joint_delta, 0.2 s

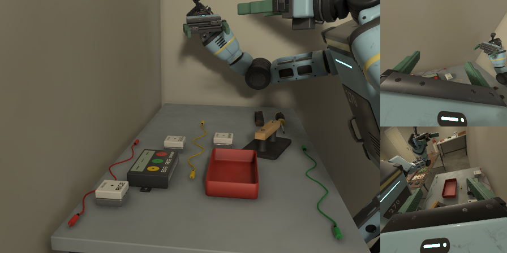R joints 94 16 -14 72 -70 101 -39, 550 -109 345, -23 95 -23, 97 22 -9, 110. L joints 58 68 19 141 -102 64 30, 420 289 408, 88 -46 -9, -46 -89 -2, 110. Torso joints 420. Base. Camera 456 1099 400, 12 -95 -29, -99 -12 1

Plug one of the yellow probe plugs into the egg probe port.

B501533506
